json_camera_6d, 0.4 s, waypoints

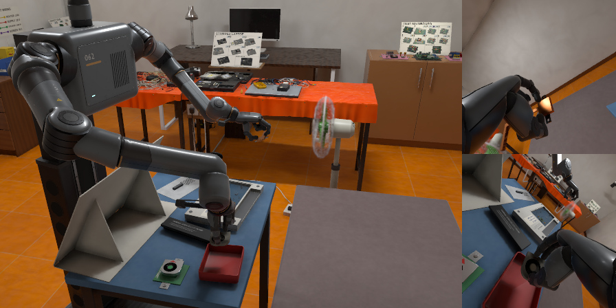R -33 221 1137, 3 91 42, 17 -42 89, 38, tips 16 19 124, 26 71 125, 6 76 124, -14 43 56. L 127 -70 1656, 49 80 36, -87 43 24, 14, tips 17 -26 108, 26 -67 110, 6 -45 63, -14 -43 57. Base. Camera 1558, -2 -91 -42
{"right": {"position": [-0.033, 0.221, 1.137], "rotation": [-0.985, -0.047, 0.168, 0.172, -0.420, 0.891], "gripper": 0.038, "thumb": [0.016, 0.019, 0.124], "index": [0.026, 0.071, 0.125], "middle": [0.006, 0.076, 0.124], "ring": [-0.014, 0.043, 0.056]}, "left": {"position": [0.127, -0.070, 1.656], "rotation": [-0.040, 0.428, -0.903, -0.872, 0.427, 0.241], "gripper": 0.014, "thumb": [0.017, -0.026, 0.108], "index": [0.026, -0.067, 0.110], "middle": [0.006, -0.045, 0.063], "ring": [-0.014, -0.043, 0.057]}, "base": [0.000, 0.000, 0.000]}

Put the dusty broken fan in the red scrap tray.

{"right": {"position": [-0.033, 0.248, 1.129], "rotation": [-0.987, -0.046, 0.156, 0.161, -0.417, 0.894], "gripper": 0.023, "thumb": [0.017, 0.027, 0.123], "index": [0.026, 0.068, 0.124], "middle": [0.006, 0.072, 0.123], "ring": [-0.013, 0.042, 0.056]}, "left": {"position": [0.127, -0.070, 1.657], "rotation": [-0.040, 0.428, -0.903, -0.872, 0.427, 0.241], "gripper": 0.000, "thumb": [0.021, -0.047, 0.097], "index": [0.024, -0.045, 0.098], "middle": [0.006, -0.045, 0.063], "ring": [-0.013, -0.043, 0.057]}, "base": [0.000, 0.000, 0.000]}
